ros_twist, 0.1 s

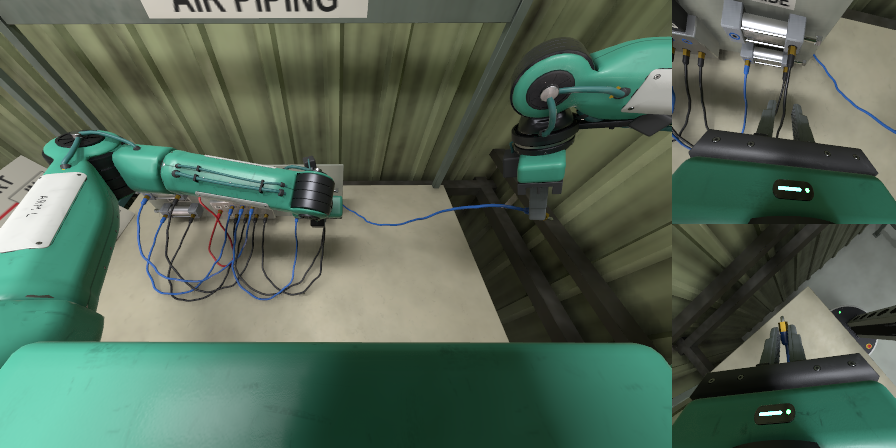R 383 -349 375, -26 -43 -87, -86 52 0, 13. L 518 41 194, 50 0 -87, 0 -100 0, 24. Base. Head 0 53. Camera 130 -2 669, 60 0 -80, 0 -100 0

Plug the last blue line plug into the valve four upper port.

right_twist: {linear: {x: -0.198, y: -0.017, z: 0.099}, angular: {x: 0.00, y: 0.01, z: -0.20}}
right_gripper: {position: 0.000}
left_twist: {linear: {x: 0.054, y: -0.144, z: -0.036}, angular: {x: 0.00, y: 0.00, z: 0.00}}
left_gripper: {position: 0.024}
cmd_vel: {linear: {x: 0.000, y: 0.000}, angular: {z: 0.00}}
head: {pan: 0.00, tilt: 0.00}
